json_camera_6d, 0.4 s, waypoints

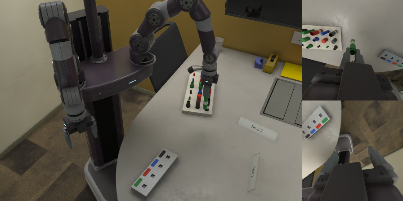R -269 151 1156, 1 76 66, -84 36 -40, 94. L 277 -39 1480, 3 75 66, -34 63 -70, 18. Base. Camera 1184, -1 -76 -65
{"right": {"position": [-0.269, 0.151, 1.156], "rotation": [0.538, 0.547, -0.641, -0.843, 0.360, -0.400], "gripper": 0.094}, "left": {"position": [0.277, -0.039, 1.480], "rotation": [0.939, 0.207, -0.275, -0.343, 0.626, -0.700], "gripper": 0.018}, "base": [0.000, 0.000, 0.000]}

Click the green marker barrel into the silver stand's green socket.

{"right": {"position": [-0.270, 0.151, 1.156], "rotation": [0.538, 0.546, -0.642, -0.843, 0.361, -0.399], "gripper": 0.094}, "left": {"position": [0.203, 0.052, 1.381], "rotation": [0.827, 0.353, -0.438, -0.562, 0.548, -0.619], "gripper": 0.000}, "base": [0.000, 0.000, 0.000]}
